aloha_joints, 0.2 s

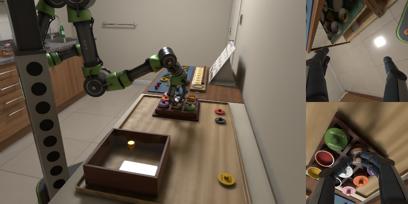R joints 32 -1 118 18 -81 154, 452 -414 85, 0 0 -100, -100 6 0, 17, tips 0 -18 146, 12 17 147, -12 17 147. L joints -1 -35 139 0 -109 1, 308 218 56, 57 0 -82, -82 0 -57, 126, tips 0 75 145, 12 -74 147, -12 -74 147. Torso joints 642. Base. Camera -215 -1165 510, 52 76 -40, 82 -57 1
[-0.013, -0.606, 2.421, 0.001, -1.910, 0.011, 1.00, 0.000, 0.075, 0.145, 0.012, -0.074, 0.147, -0.012, -0.074, 0.147, 0.562, -0.015, 2.052, 0.322, -1.412, 2.690, 0.14, 0.000, -0.018, 0.146, 0.012, 0.017, 0.147, -0.012, 0.017, 0.147, 0.642, 0.000, 0.000, 0.000]

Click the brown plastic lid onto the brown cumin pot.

[-0.013, -0.606, 2.421, 0.001, -1.910, 0.011, 1.00, 0.000, 0.075, 0.145, 0.012, -0.074, 0.147, -0.012, -0.074, 0.147, 0.562, -0.015, 2.052, 0.321, -1.411, 2.690, 0.06, 0.000, -0.013, 0.145, 0.012, 0.011, 0.147, -0.012, 0.011, 0.147, 0.642, 0.000, 0.000, 0.000]
